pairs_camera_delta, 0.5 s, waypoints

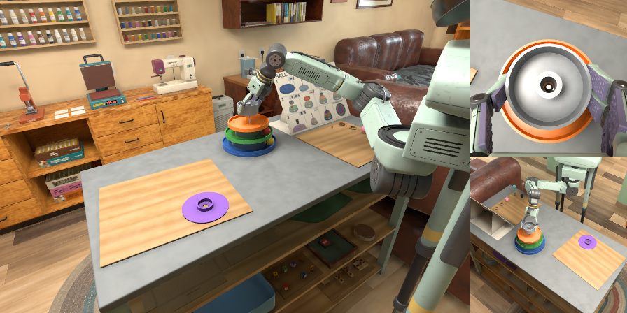R 52 -208 1079, -37 58 72, 64 -40 65, 86. Base. Camera 521, -6 -87 -48

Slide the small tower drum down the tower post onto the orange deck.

position x=+3 y=+40 z=+22 grip=-9 | base forward=+0 left=+0 turn_left=+0.0
